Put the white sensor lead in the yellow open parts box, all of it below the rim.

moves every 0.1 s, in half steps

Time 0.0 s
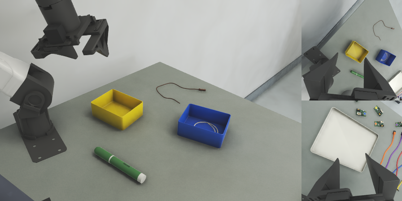C533 R579577281536587533593466488075 L467569387521597515596482480075

hold
L506500500498496496500
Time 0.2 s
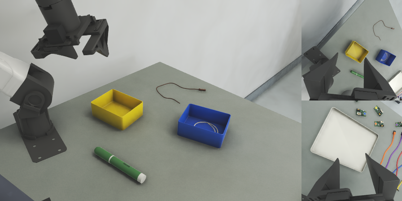C533 R579577281536587533593466488075 L467569387521597515596482480075

L514498496498492490494
L534496492493480479500
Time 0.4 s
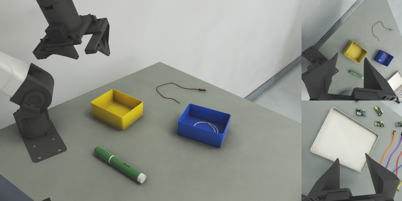C533 R579577281536587533593466488075 L468568386524596515596479483075

L555494486490466465488
L575492482484452457500
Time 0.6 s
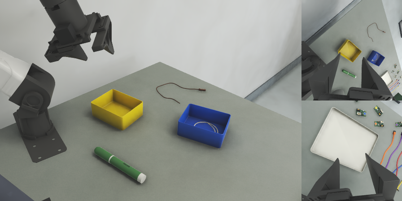C533 R579577281536587533593466488075 L473568385533593515595468494063

L588492476479440450494
L593494474473434453500
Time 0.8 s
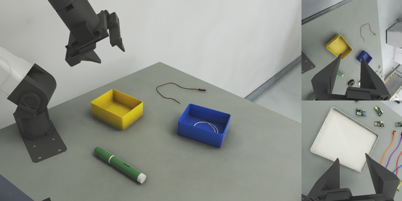C533 R579577281536587533593466488075 L481567383544589516588454514057

L592496470469430457495
L587502470463426464500
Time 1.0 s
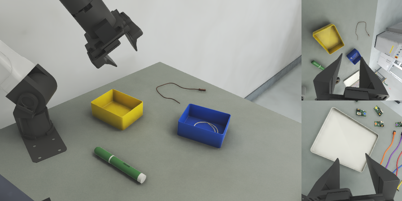C533 R579577281536587533593466488075 L489567381551584518576446536052

L586504468461424469494
L586506468460422471500
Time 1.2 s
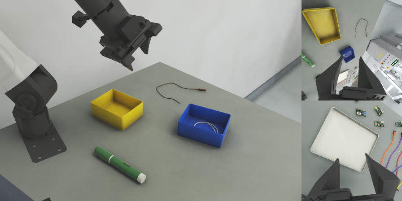C533 R579577281536587533593466488075 L496567378554582520560446559046

L586510468459422476495
L584512467458422478500
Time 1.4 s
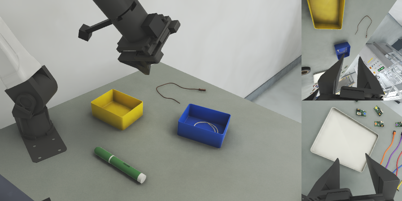C533 R579577281536587533593466488075 L503568375555581523541451577041

L584516467460420482495
L582518468461418484500
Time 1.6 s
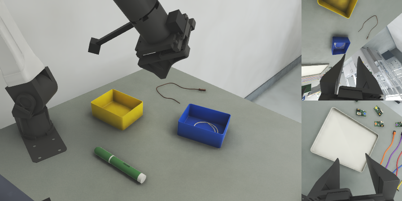C533 R579577281536587533593466488075 L510569372553581526518460590036

L579522471463418485494
L579524471465418484500
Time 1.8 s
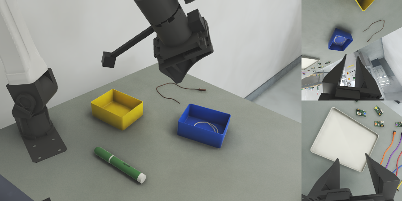C533 R579577281536587533593466488075 L516571370550582529494470595030

L581526470467416484495
L581530470469416483500
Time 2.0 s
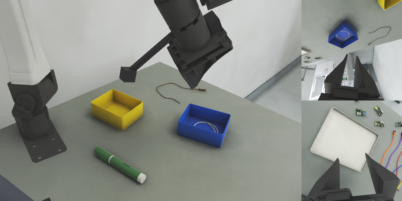C533 R579577281536587533593466488075 L523573367546582533469480593025

L576534470471416482497
L568544471474424485500
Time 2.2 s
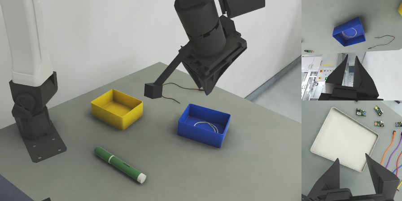C533 R579577281536587533593466488075 L530576365542583537446490584022

L557558476479436487500
L539560484485454491500
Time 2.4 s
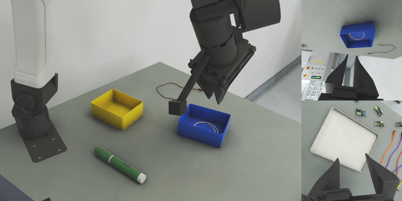C533 R579577281536587533593466488075 L534581363538584539431497573022

L520552491494474496500
L511532495
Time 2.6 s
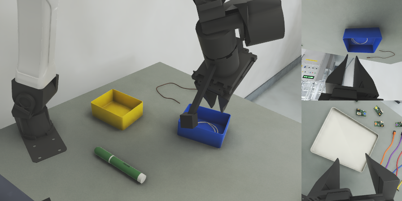C533 R579577281536587533593466488075 L536585362536584540426500568022

L504518498500496500500
hold
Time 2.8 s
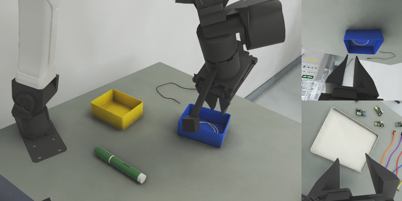C533 R579577281536587533593466488075 L536586362536584540426500567022

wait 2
L499520503
L500534506499500503500
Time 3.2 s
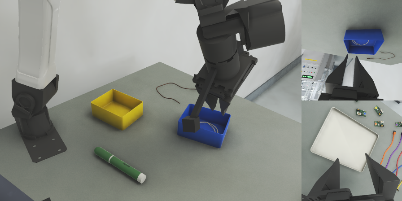C533 R579577281536587533593466488075 L536587362536584540426500567022

L503550507499502503500
L505560511498502501500
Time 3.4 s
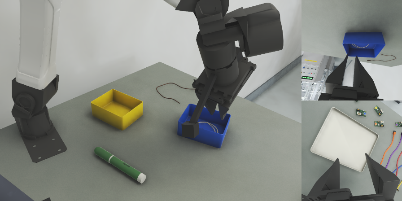C533 R579577281536587533593466488075 L536590363536585540426500567022

L506564515498502501500
L505562513
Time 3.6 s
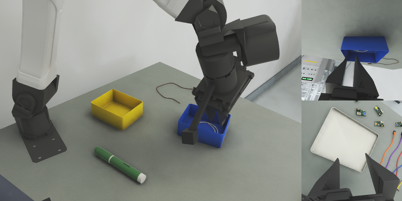C533 R579577281536587533593466488075 L537596364536585539426500568022

L507550510
L503536507
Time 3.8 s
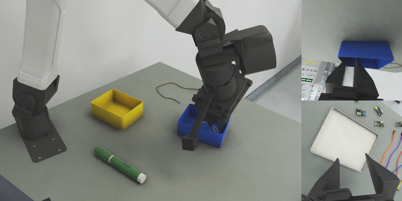C533 R579577281536587533593466488075 L538600365536585539426500568022

L500526504
L496524502500500500496
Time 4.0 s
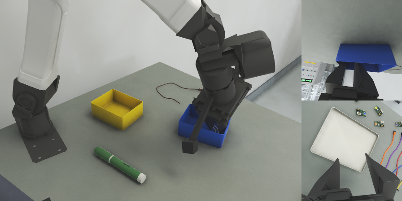C533 R579577281536587533593466488075 L538602365536585539427501568022

L492524501
L486526502499500503482
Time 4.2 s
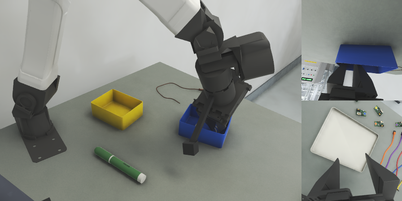C533 R579577281536587533593466488075 L539602365538584539427502568018

hold
hold
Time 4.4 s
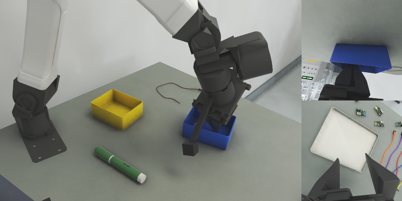C533 R579577281536587533593466488075 L539602365539583539426503568000

L480526500
hold
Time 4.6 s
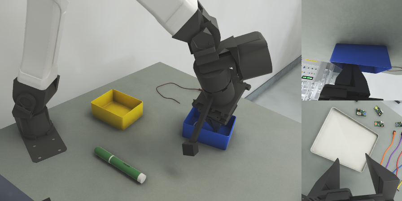C533 R579577281536587533593466488075 L539602365539583539427503568000

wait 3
L482524499
L481514497
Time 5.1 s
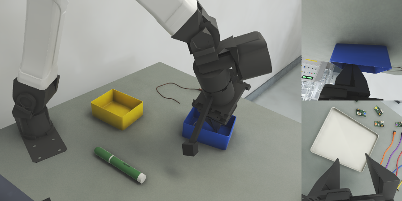C533 R579577281536587533593466488075 L539602365539583539427503568000

L482500493
L482476493499500509500
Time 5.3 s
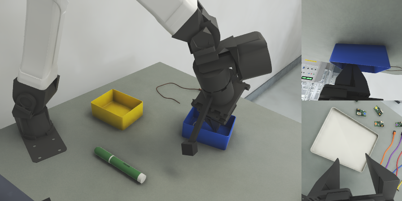C533 R579577281536587533593466488075 L538602365538584539426502568000

L487448490
L497418488500500500500
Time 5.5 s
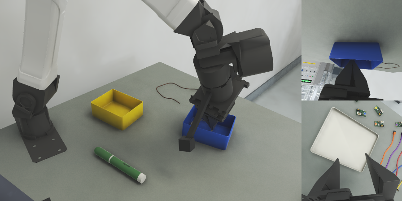C533 R579577281536587533593466488075 L536598364535585539426499568000

L504396490501500493500
L503384492504500490500
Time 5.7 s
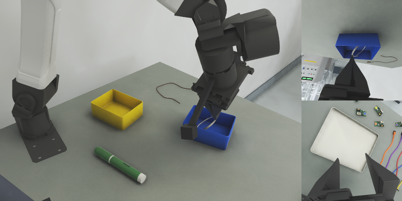C533 R579577281536587533593466488075 L537589363537584539426500568000

L502380495509500490500
L500384500510500492500
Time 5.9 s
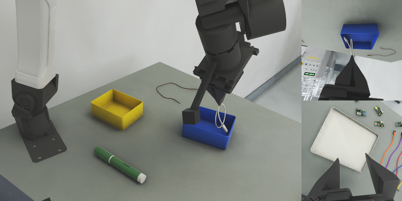C533 R579577281536587533593466488075 L537579363539582542427501568000

L499392503510500492500
L497414503
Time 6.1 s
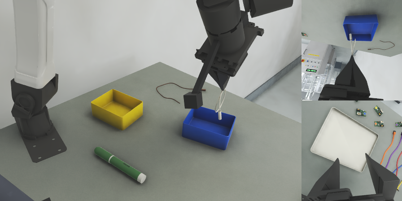C533 R579577281536587533593466488075 L537571363541580544427500568000

L498436501504498494500
L497462499
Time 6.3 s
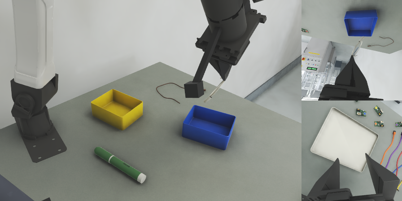C533 R579577281536587533593466488075 L537566363541579545426500568000

L499478498
L500488500501500497500
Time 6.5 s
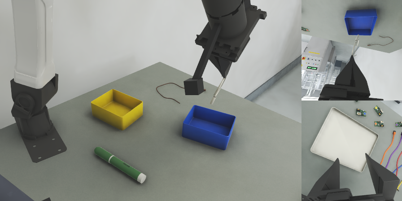C533 R579577281536587533593466488075 L536566363541579545426500568000

hold
hold
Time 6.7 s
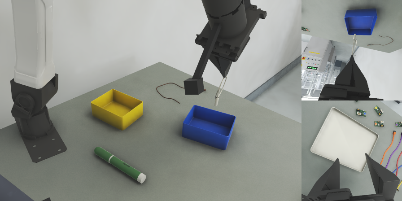C533 R579577281536587533593466488075 L536565363542579545426500568000

hold
hold
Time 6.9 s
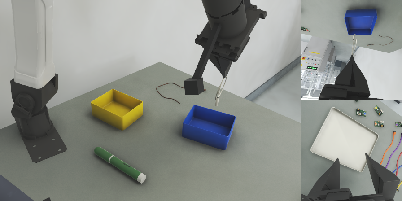C533 R579577281536587533593466488075 L536566363542579545426500568000

hold
hold
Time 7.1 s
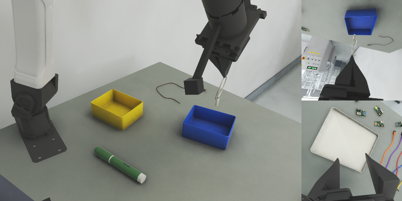C533 R579577281536587533593466488075 L536566363542579545426500568000

L496492500
L488494503
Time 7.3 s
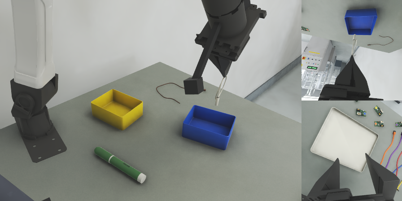C533 R579577281536587533593466488075 L536565363542579545426501568000

L471500508500500500500
L455506512
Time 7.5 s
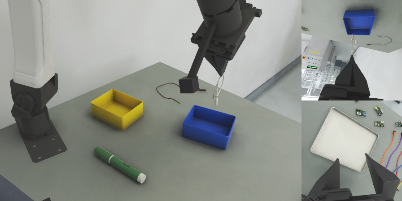C533 R579577281536587533593466488075 L534565364542579545426501567000

L435512516499498503500
L421516524497496503500
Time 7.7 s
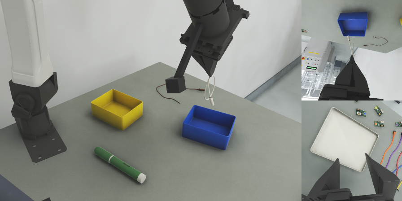C533 R579577281536587533593466488075 L528566366541580545426500567000

L405518531494496502500
L393520534494496502500
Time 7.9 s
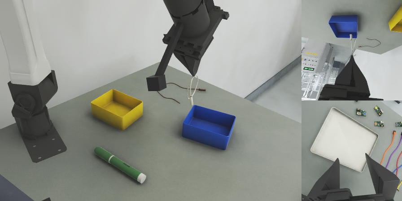C533 R579577281536587533593466488075 L520568369540581544425501566000

L384522534494496502500
L381522533495496504500
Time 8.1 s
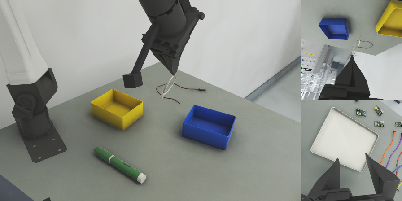C533 R579577281536587533593466488075 L510569372538581543424501565000

L381522533495496504500
L381522533495496504500
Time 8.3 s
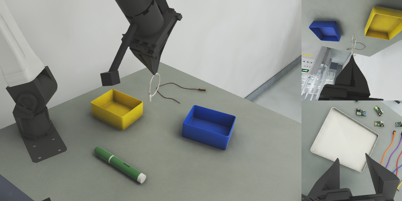C533 R579577281536587533593466488075 L500571375537582543423501564000

L390524531495496504500
L399524528495496504500
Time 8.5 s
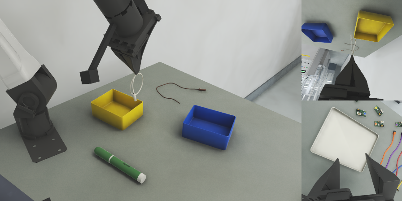C533 R579577281536587533593466488075 L490573378536583542422501563000

L416520522
L432516518497498503500
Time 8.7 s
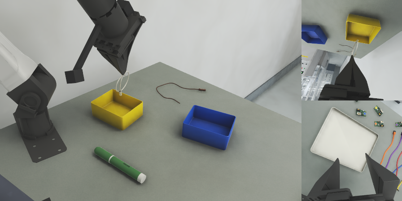C533 R579577281536587533593466488075 L484574379535584542422501562000

L451512512
L466508508
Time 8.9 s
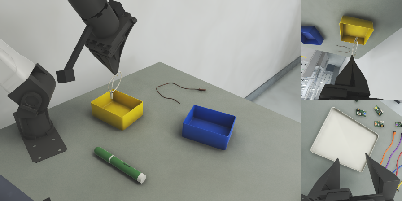C533 R579577281536587533593466488075 L480575381534584542421501562000

L482506503
L490504502
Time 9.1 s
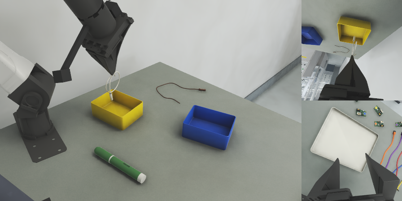C533 R579577281536587533593466488075 L479575381534584542421501562000

hold
hold
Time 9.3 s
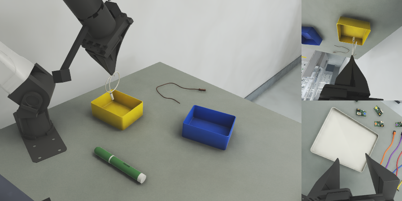C533 R579577281536587533593466488075 L478575381534584542421501562000

hold
hold
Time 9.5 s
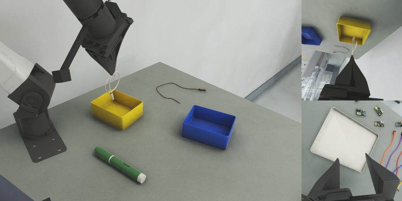C533 R579577281536587533593466488075 L478575381534584542421501562000

hold
hold
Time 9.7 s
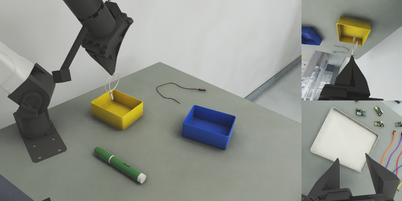C533 R579577281536587533593466488075 L478575381534584542421501562000

hold
hold
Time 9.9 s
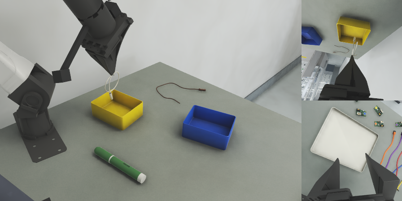C533 R579577281536587533593466488075 L478575381534584542421501562000

hold
hold
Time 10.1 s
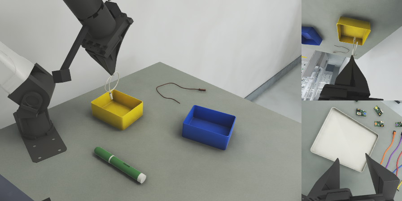C533 R579577281536587533593466488075 L478575381534584542421501562000

L499514503502500499500
L505526507506500498500
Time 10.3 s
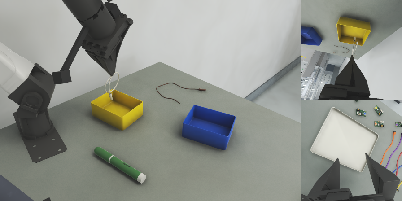C533 R579577281536587533593466488075 L479576381535584542422501562000

L510546509507500495500
L514560507508500494500
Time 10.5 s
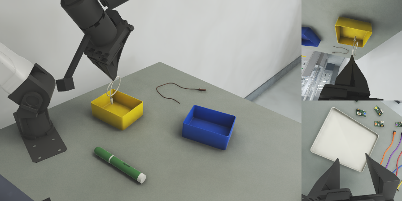C533 R579577281536587533593466488075 L480580382536583544421501562000

L516568497507500495500
L518566490
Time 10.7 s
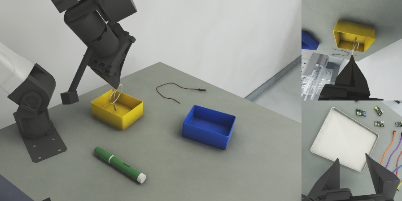C533 R579577281536587533593466488075 L481586381537581545421501562000

L518560481
L519558477
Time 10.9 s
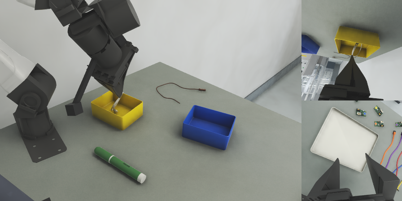C533 R579577281536587533593466488075 L483591380537581546421501562000

L516556480
L511552489501500502500
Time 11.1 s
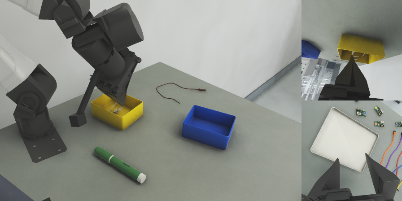C533 R579577281536587533593466488075 L484596378537581546421501562000

L506544500
L502536506501500502500
